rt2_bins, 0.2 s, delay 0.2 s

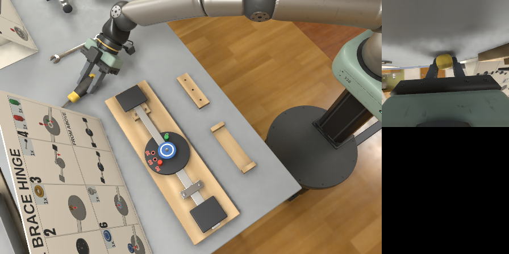R 758 -431 17, 79 21 -58, -25 97 0, 33. Camera 790 146 791, -24 -35 -90, -83 56 1

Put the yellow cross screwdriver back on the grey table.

0 128 128 128 128 128 128 124
